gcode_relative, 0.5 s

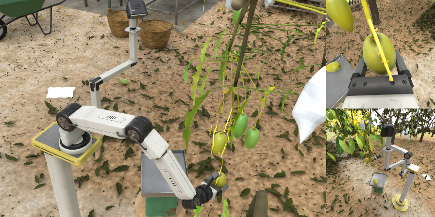R 702 171 604, 29 94 -21, 95 -30 -3, 59. Camera 862 -744 1618, -35 73 -59, 89 45 3

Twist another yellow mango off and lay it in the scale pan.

G91 G1 X-10.0 Y2.9 Z0.6 A2.6 B7.3 C1.4 S52.9
